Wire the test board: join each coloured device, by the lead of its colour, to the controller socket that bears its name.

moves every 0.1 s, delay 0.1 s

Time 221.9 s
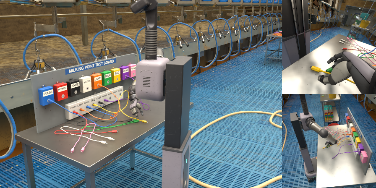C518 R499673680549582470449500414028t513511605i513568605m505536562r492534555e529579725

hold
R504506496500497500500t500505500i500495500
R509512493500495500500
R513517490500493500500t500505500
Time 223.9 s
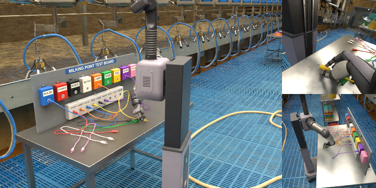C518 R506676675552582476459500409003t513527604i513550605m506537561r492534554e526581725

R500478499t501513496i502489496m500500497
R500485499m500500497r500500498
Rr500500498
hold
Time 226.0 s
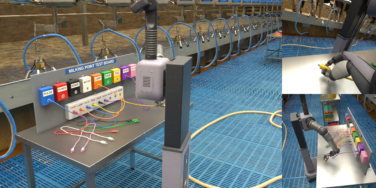C518 R544674734555582514525500403002t514529604i514550606m506538553r492536547e531575724

R535519526
R526516515
R515510506t503520492i503478490
R507504502501499500500t502513495i502485494m500500499
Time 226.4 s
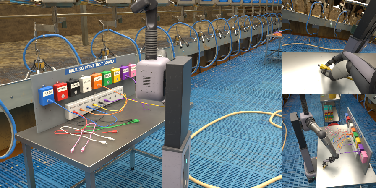C518 R556680744554582518532500405002t514529604i514550606m506538553r492536547e536583724

Rt502510497i501488496
hold
hold
Rt502513496
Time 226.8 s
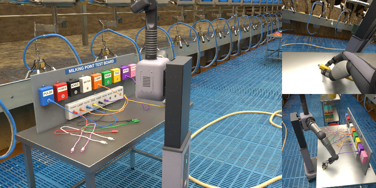C518 R557681744554582519533500406004t514528604i513550606m506538552r492536547e536583724

Rt502516494i503485494
Rt501509497i501491497
Rt500501500i500499500
R500499499t500498500i499501500
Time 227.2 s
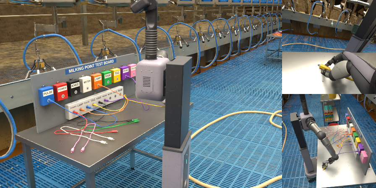C518 R557681744554582519533500406004t514528604i514550606m506538552r492536547e536583724

Rt500497500i499503500
Rt500497500i499504500
Rt500494500i499509500m500500502r500499502
Rt499486500i499519500m500498503r500499504
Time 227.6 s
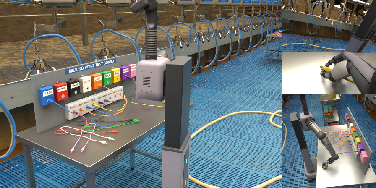C518 R557681744554582519533500406008t514524605i513552605m506538552r492536547e536583724

Ri500521499m500500505r500499504
Rt499492500i500518499m500500505r500499505
Ri500511498m500500505r500499504
Rt499498500i500499500m499500505r500499504
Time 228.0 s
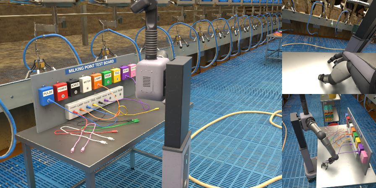C518 R557681744554582519533500406030t513512605i513573605m506537558r492534552e536582724

Ri500494501
Rt499498500i500493501
Rm500500501
R497495498t499499500i500499500
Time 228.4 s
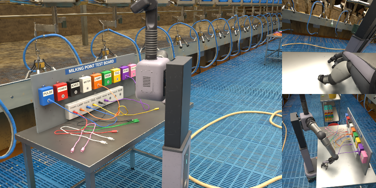C518 R557681744554582519533500406029t513512605i513569605m505537562r492534555e536582724

R491485496t499505499i500495500
R486478494t499500500i500499500
R482476493t500499500
R484482493
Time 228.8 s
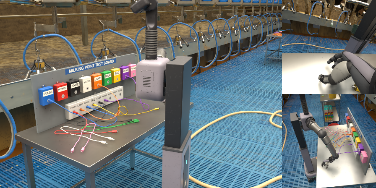C518 R553675743554582519533501406027t512512604i513567605m505537562r492534555e531575724

R490489496
R496496498
hold
hold
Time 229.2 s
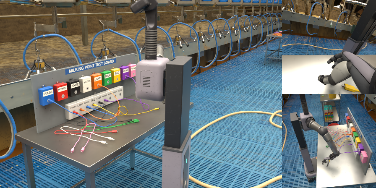C518 R550673742554582519533500406028t513511604i513567605m505537562r492534555e530573724

hold
R492496491500499500500
R483493481500498499500
R471489469500497499500
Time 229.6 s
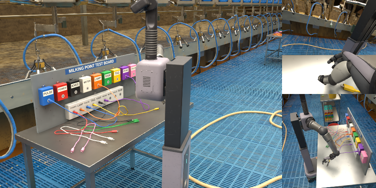C518 R547671738554582520534500406028t513511604i513567605m505537562r492534555e528571724

R463487460500496499500
R456485452500496499500
R453485448500496499500
R451486446501496499500
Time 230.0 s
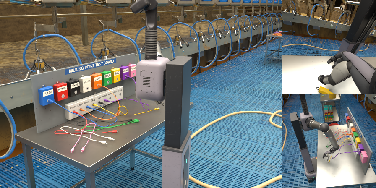C518 R533667724554581523539500408028t513511604i513567605m505537562r492534555e521565722

R450487445501495499500
R449490444500495498500
R449493444500495498500
R449497444500496499500
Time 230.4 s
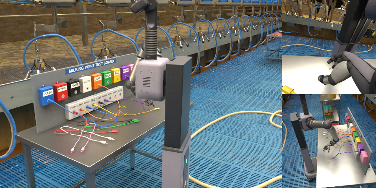C518 R515663705554579527545500411028t513511604i513567605m505537562r492534555e509564720

R449500444500496499500
R449504444500496499500
R450508445500495499500
R454513449500496499500
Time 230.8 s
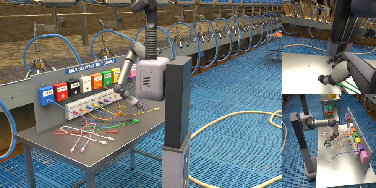C518 R497664685554578532550500414028t513511604i513567605m505537562r492534555e488569714

R461518455500496500500
R476521469500497500500
R489521484
R498515494
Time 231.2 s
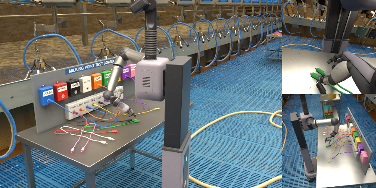C518 R486671673553577534554500416028t513511604i513567605m505537562r492534555e475577705

R500507499
hold
hold
hold
R503502499500501500500t500508500i500492500
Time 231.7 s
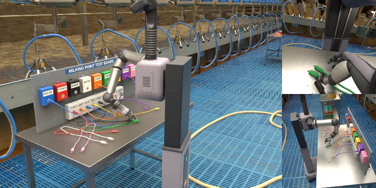C518 R486673673553578534554500416028t513511604i513567605m505537562r492534555e474578705

R505504500500503500500t500512500i500488500
R507506500500505500500t500512500i500489500
R508506500500505500500t500506499i500495499
R508506500500505500500t500501500i500498500
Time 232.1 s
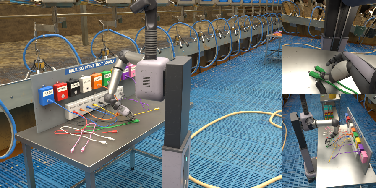C518 R488675674555578531550500413011t513523604i513556605m505537562r492534555e476579707

R508506500500505500500t500503499i500496499
R507506500500505500500t501513497i502487497m500500498r500500498
R507506499500505500500t500502500i500498500m500499500r500501500
R506507500t501509498i501492498m500500499r500500499
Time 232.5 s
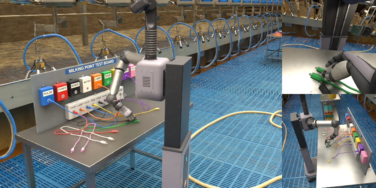C518 R491677674556578528545500410000t513530603i514548603m505537561r492534554e478581709

R504509500500502500500t499494502i498507502m500500501r500500501
R503509500
R502508500t499493502i499507502m500500501
R502506500t499495501
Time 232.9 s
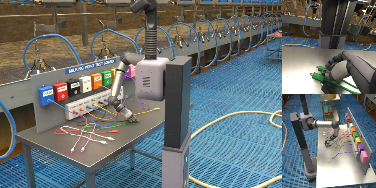C518 R492681674557578527543500410008t513524605i513554605m505537562r492534555e478584709

R501504499t500498500
hold
hold
Rt498500500
hold
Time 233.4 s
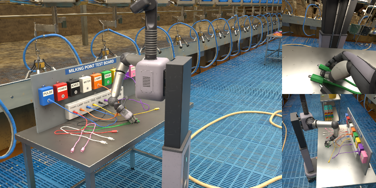C518 R493681674557578527543500410009t514523605i513554605m505537562r492534555e478584709

hold
R498501507t497500500i499502500
R495501514
R493501518i499501500
R493501517
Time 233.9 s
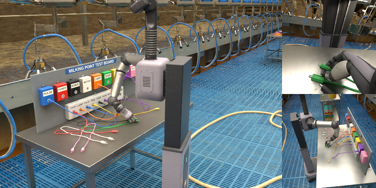C518 R491681677557578527543500410009t513525604i513556605m505537562r492534555e479584710

R495501512t497498500
Ri499499500
Rt497497500
Ri500498499
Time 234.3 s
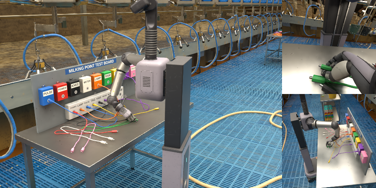C518 R490681680557578527543499410009t512525604i512557606m505537562r492534555e480584710

Ri500497499
Rt498496501
R500501500
Ri500500501
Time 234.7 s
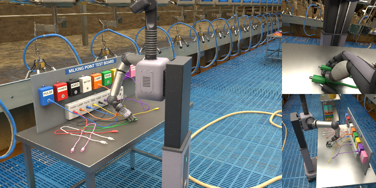C518 R490681680557578527543500410007t513526604i513554605m505537562r492534555e480584710

Rt498495501
Rt498494501
Ri500501500
hold
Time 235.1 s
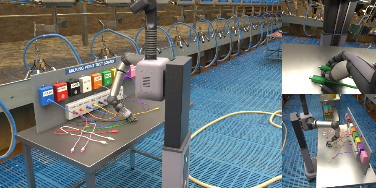C518 R490681680557578527543500410009t513524604i513554606m505537562r492534555e480584710

Rt497495501
hold
hold
hold
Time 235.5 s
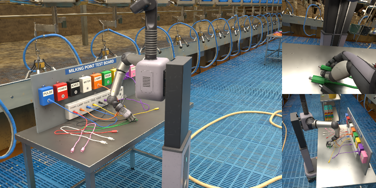C518 R490681680557578527543500410009t513524605i513555606m505537562r492534555e480584710

hold
R497501507
R493502513
R492502516
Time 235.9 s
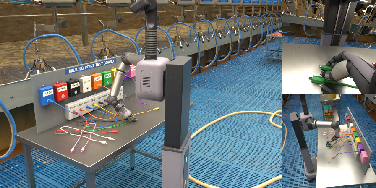C518 R489681682557578527543500410009t513524605i513555606m505537562r492534555e480584710

R492501514
R495501510
R497501505t496495500
hold
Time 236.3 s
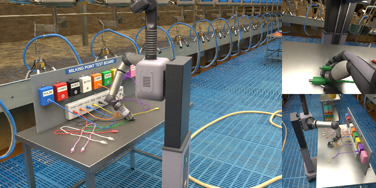C518 R487681686557578527543500410010t513524605i513555606m505537562r492534555e481584711

Rt495495500i499499499
hold
hold
Rt498503500i500496500
